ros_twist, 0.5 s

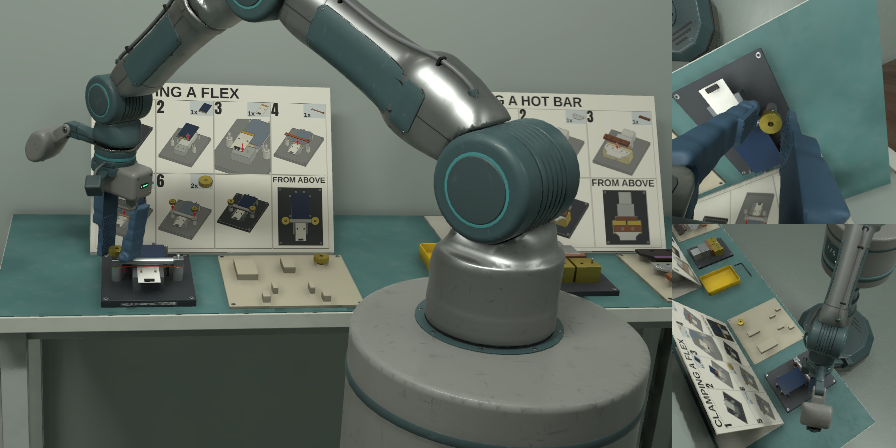R 604 404 63, 6 5 -100, 70 71 8, 31. Camera -1053 498 727, 90 -25 -34, -24 -97 7

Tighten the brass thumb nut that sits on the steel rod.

twist: {linear: {x: -0.031, y: 0.003, z: 0.000}, angular: {x: -0.01, y: 0.00, z: 2.21}}
gripper: {position: 0.031}
